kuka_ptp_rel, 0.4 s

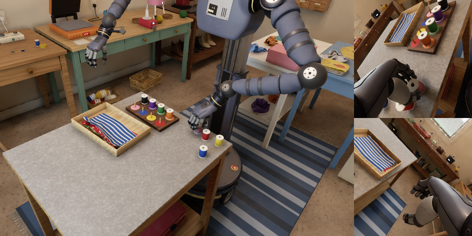R joints 56 84 -90 99 77 -15 4, 479 -440 952, 8 3 -100, 95 28 9, 52, tips 15 13 124, 21 80 125, 3 80 126, -13 80 122, -27 83 109. L joints 34 53 -93 115 -2 -42 64, 340 139 820, 0 0 -100, -82 58 0, 29, tips 16 -24 125, 21 -68 125, 4 -67 126, -13 -66 122, -27 -68 109. Torso joints 833. Base. Camera 1101 669 1525, -61 -53 -59, -69 72 7

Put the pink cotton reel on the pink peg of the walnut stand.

R: GRIP(51.8)
L: GRIP(12.1)
L: SET_thumb({thumb_x 0.3, thumb_y -8.4, thumb_z -2.7})
L: SET_index({index_x 0.0, index_y 2.2, index_z -0.8})
L: SET_middle({middle_x -0.1, middle_y 1.2, middle_z -1.1})
L: SET_ring({ring_x 0.0, ring_y 1.5, ring_z 0.0})
L: SET_little({little_x 0.0, little_y 1.5, little_z 0.0})
